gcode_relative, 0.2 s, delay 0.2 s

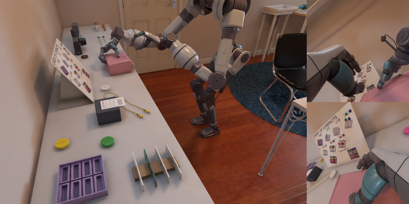R 876 1 907, -11 89 -45, 98 3 -18, 81, tips 20 7 153, 29 108 154, 6 109 154. L 697 32 988, 88 2 -48, -48 -1 -88, 33, tips 22 -32 153, 30 -85 154, 6 -85 154. Base. Camera 982 1407 1448, -23 -79 -56, -95 30 -2

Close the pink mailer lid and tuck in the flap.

T1 G91 G1 X1.9 Y-0.4 Z4.5 A0.4 B4.8 C-0.1 S70.5
T1 M100 (thumb) 1.2 -1.7 0.9
T1 M100 (middle) -0.1 1.2 0.6
T2 G91 G1 X-6.9 Y-7.2 Z-15.3 A0.0 B-1.6 C0.4 S20.2
T2 M100 (thumb) 0.1 -2.4 0.0
T2 M100 (index) 0.0 2.4 0.0
T2 M100 (middle) 0.0 3.1 0.0
